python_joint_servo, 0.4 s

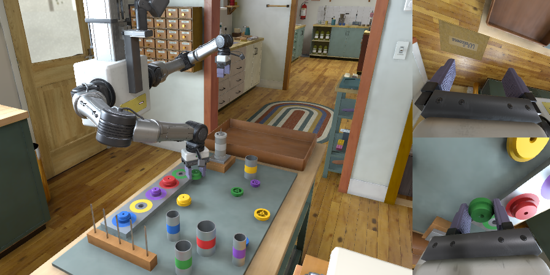R joints 95 42 -112 114 -94 72 116, 463 -181 897, 1 0 -100, -70 -72 0, 46. L joints -8 89 35 113 100 -115 24, 345 517 1135, 0 0 -100, 0 -100 0, 94. Torso joints 460. Base. Camera 878 -1160 1513, -32 86 -40, 93 36 0
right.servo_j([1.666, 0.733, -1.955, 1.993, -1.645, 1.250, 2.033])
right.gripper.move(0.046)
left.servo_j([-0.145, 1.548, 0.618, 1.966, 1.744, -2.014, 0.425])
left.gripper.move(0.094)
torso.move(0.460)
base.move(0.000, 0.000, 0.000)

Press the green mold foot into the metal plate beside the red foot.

right.servo_j([1.666, 0.684, -1.968, 2.207, -1.716, 1.260, 2.304])
right.gripper.move(0.035)
left.servo_j([-0.148, 1.541, 0.616, 1.971, 1.736, -2.011, 0.425])
torso.move(0.464)
